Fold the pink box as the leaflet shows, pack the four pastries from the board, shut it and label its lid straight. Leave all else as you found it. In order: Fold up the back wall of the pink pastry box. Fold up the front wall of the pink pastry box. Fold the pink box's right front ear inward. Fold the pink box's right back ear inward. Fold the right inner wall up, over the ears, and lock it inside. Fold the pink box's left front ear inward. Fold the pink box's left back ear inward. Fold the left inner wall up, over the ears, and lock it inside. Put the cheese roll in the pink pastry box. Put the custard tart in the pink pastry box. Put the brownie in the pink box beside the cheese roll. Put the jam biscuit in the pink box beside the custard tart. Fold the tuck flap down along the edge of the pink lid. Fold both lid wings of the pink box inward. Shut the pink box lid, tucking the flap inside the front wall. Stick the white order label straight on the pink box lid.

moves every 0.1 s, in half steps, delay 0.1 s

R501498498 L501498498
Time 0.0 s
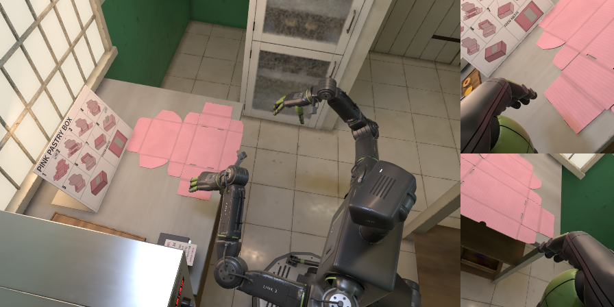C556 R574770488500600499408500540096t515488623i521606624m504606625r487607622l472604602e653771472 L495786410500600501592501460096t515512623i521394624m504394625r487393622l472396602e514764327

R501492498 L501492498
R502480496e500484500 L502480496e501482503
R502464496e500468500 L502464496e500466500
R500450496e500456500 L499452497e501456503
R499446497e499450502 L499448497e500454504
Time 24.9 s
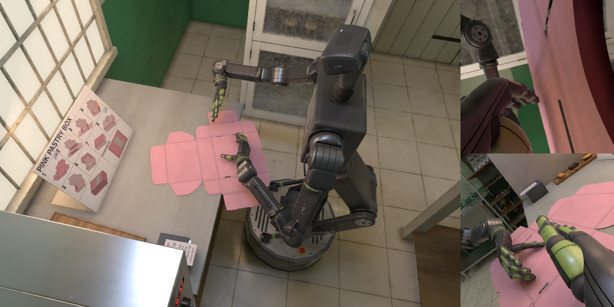C556 R519796517568538438433499426028t556604574i526641600m505653601r482645597l460623585e577781559 L516814479433546559437508423095t513510623i521404626m504395625r488395622l472398603e576798373

R526520497515496532500 Li500501501
R523520498514494534500
R521522497512494533500l500501499 Lt512498500
R521522497513494531500
R514514498510496521500 Li499500500
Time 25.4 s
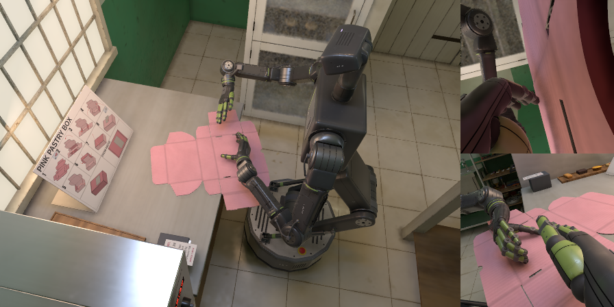C556 R525803517554566448438489422029t556604574i526641600m505653601r482645597l460623586e587784563 L516814479433546559437507423095t514510623i521404627m504395625r488395622l472398603e576797373

Rl500502498 Li499499499
Lt511498501i500498499
Lt510498501i500493499
Lt509498501i501493499
Li500494499
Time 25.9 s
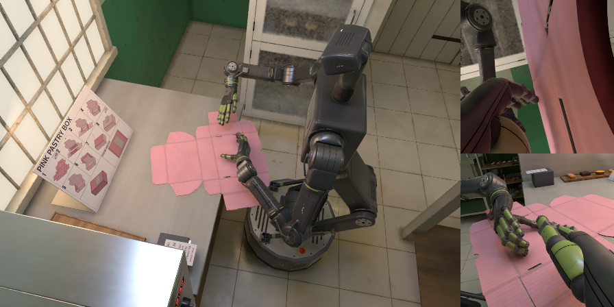C556 R526804517550571450440487421029t556604574i526641600m505653601r482645597l460624585e588784563 L516814479433546559437507423096t513510623i521399626m504395625r488395622l472398603e576798373

Lt507497500
Lt506497500
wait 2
L502502501502500496500
Lt507498501
hold
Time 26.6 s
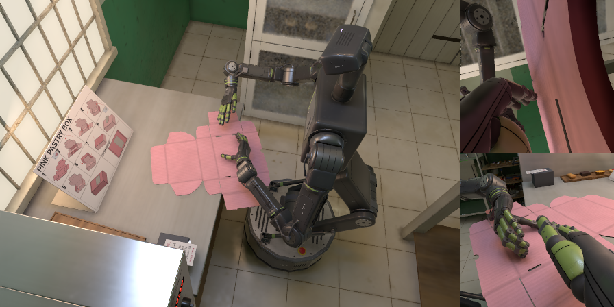C556 R526804517550571450440487421029t556604574i526641600m505653601r482645597l460624585e588784563 L516815479434546559437508423096t512509622i521396625m504395625r488395622l472398603e576798373

hold
hold
hold
hold
hold
hold
Lt508497501
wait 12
Lt508498501
hold
hold
Ri501502497 L477494479502504496500t509497501
L448488460501510498500
L424492450501522498500
L414496449501532498500t504501500e423474501
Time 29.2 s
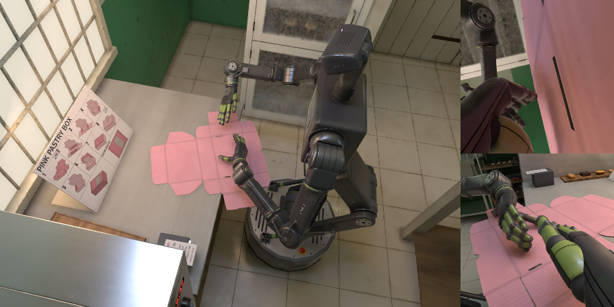C556 R526804517550571450440487421029t556604574i527641600m505653601r482645597l460624585e588784563 L510813474437547562433508426094t517505624i521396625m504395625r488395622l472398603e567793369

L406494450502536501500
L407492453502538501500
L408492451499538502500t501502500
L412492453499536502500
L424492459500532500500t498503500
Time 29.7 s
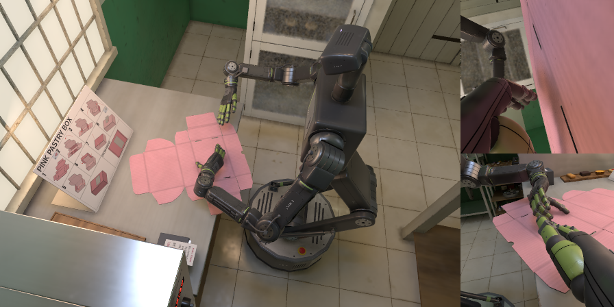C556 R526804517551571450440487421029t556604574i527641600m505653601r482645597l460624585e588784563 L486812461462547580411507454095t519506624i521396625m504395625r488395622l472398603e543785378

L436494467500526500500t496504500
L439494469498522504500t496504500
L451494473498518504500e438456583
L478496486498512499500e471482575
Le492500538
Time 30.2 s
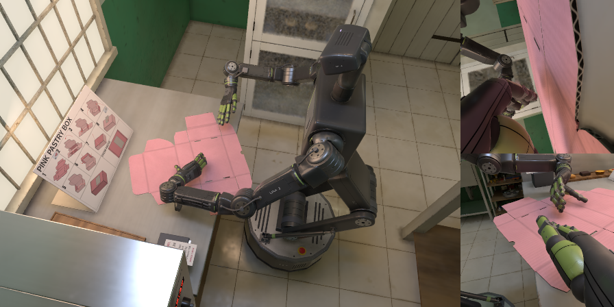C556 R526804517551571450440488421029t556604574i527641600m505653601r482645597l460624585e588784563 L470810453481545587403506475096t515511623i521396625m504395625r488395622l472398603e525774397

hold
hold
hold
hold
hold
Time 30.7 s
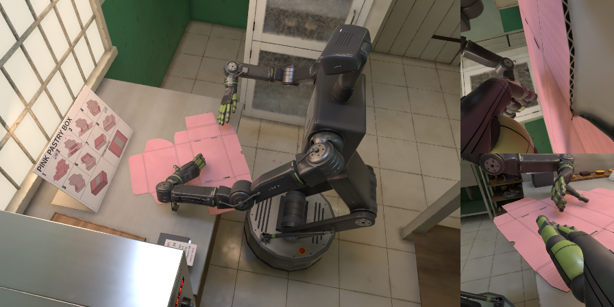C556 R526804517551571450440487421029t556604574i527641600m505653601r482645597l460624585e588784563 L470811453482547586403506476096t515511623i521396625m504395625r488395622l472398603e526774398

R486494502493506487500 L503476499
R471488503489514474500 L505454498500498500500
R467486503489518470500 L513458500497492496500
R469486504489518470500 L521472502496486494500
R469486504487516469500 L526484502495484493500
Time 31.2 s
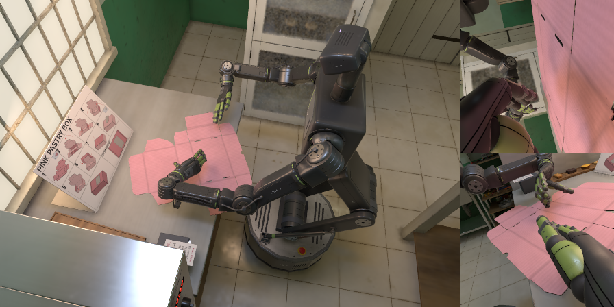C556 R519801518557554438429495430029t556604574i527641600m505653601r482645597l460624585e582783561 L472804453478549584405508470096t515511623i521396625m504395625r488395622l472398603e531779393

R469488504487516469500 L528490503496484491500r500499500
R467488503489518470500 L527496505497484492500
R469488504489518470500 L525498504496484494500
R469488504488516471500 L525498504495486493500t500501500
R469486504488516471500 L527498505495486493500
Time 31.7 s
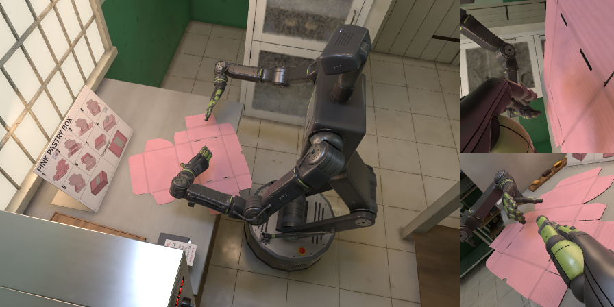C556 R510797519559528424419509441029t556604574i527641600m505653601r482645597l460624585e574781558 L479803454469555578411513456096t515511623i521396625m504395625r488394622l472398603e540787388

R470486503489518470500 L525500504495484493500
R470486503487518469500 L525500504495484493500
R471488503487516469500 L526498502496484494500
R471488503489516470500 L526498502496484494500
R471486503488518471500 L525498504495484493500
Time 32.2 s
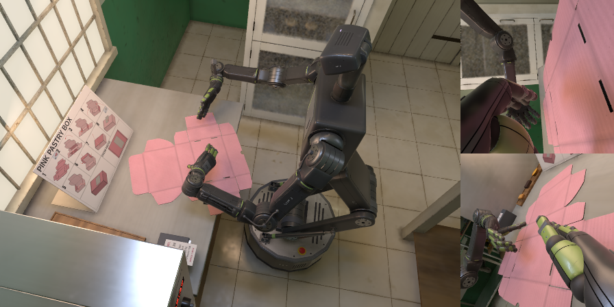C556 R500793520550501413417528452029t556604574i527641600m505653601r482645597l460624585e570780555 L485803455462561569420516442096t515511623i521396625m504395625r488394622l472398603e550792384

R471486503488518471500 L525498504496484491500
R471488503489516470500 L525498504495484493500
R472486502487516469500 L525498504495484493500
R472486502487518469500 L527500505495486493500
R472486502489518470500 L527500505495486493500i500498499m500499500l500498499
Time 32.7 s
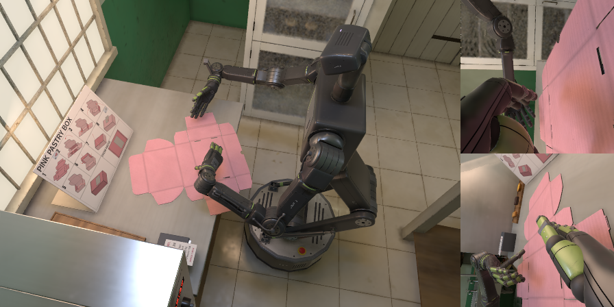C556 R491789520532478408421547461029t556604574i527641600m505653601r482645597l460624585e569780554 L492804456457568560432518429096t515511623i521396625m504395625r488394622l472398603e557795382

R472486502489516470500 L524498506495484493500
R473486500486516470500 L524498506495484493500
R472486502486518470500 L525498504495484493500
R472486502489518470500 L525498504495484493500
R472484502489516470500e508500506 L525498504496484494500
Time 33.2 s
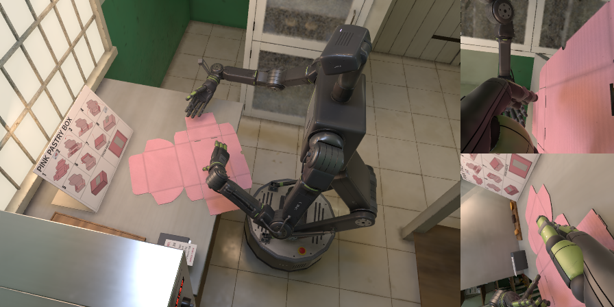C556 R482785521508461408431564467029t556604574i527641600m505653601r482645597l460624585e570781553 L498804457453574549445518419096t515511623i520398626m504394625r488394622l472396602e564798380

R473484500487516469500e508500506 L525500504496484494500t500501500r500499500
R473484500487518469500 L525498504495484493500
R473484500489518470500 L524500506495486493500
R470486501489516470500 L522506505495486493500
R467490499489516470500 L521512504495486493500
